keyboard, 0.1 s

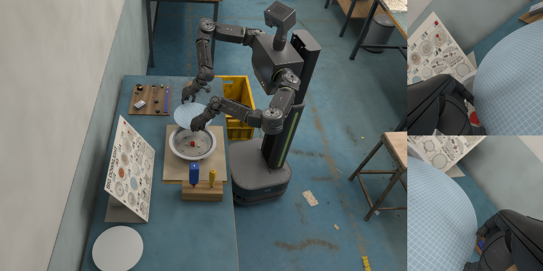R -21 1293 1429, 0 100 1, -97 0 -26, 21, tips 8 16 104, 12 63 105, 5 36 61, -8 34 54, -18 33 49. L 34 1296 1233, 0 100 1, 96 0 28, 21, tips 9 -17 104, 11 -63 105, 6 -36 61, -8 -34 54, -18 -33 49. Base. Camera 1410, 4 74 68, 100 -5 0

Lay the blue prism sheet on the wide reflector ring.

R> r1 s17 q1 x1 L> d1 s17 q1 x2
